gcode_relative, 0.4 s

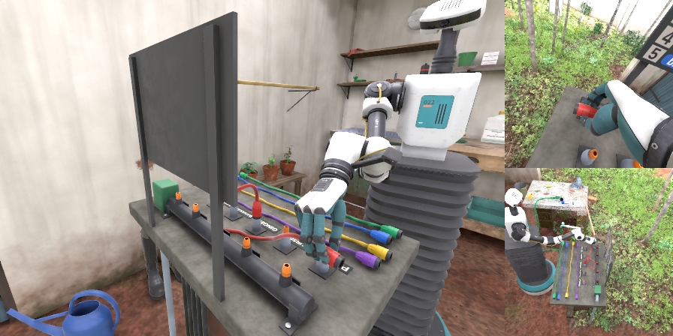R 719 -167 96, 27 24 -93, 91 -38 17, 19, tips 15 31 123, 24 66 125, 5 64 124, -11 43 56, -22 41 51. Base. Camera 1090 -98 358, -81 -51 -29, -54 84 2

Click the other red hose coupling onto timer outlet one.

G91 G1 X4.4 Y-5.9 Z31.1 A-12.9 B-3.2 C9.0 S4.1
